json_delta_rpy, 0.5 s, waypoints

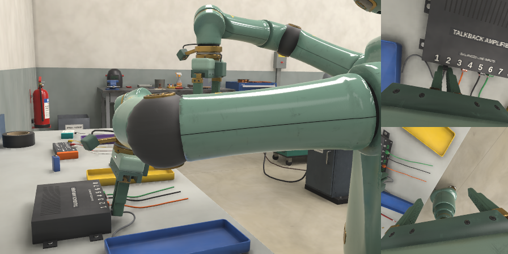R 509 -124 1082, 0 0 -100, 0 -100 0, 110. L 591 160 889, 15 15 -98, 70 -71 0, 11. Camera 173 727 1179, 40 -90 -17, -91 -41 2

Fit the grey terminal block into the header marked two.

{"right": {"position": {"x": -0.2, "y": 0.0, "z": 0.1}}, "left": {"position": {"x": 6.0, "y": 5.0, "z": 0.4}, "rotation": {"roll": 0.1, "pitch": -0.2, "yaw": 0.0}, "grip": 0.00}}
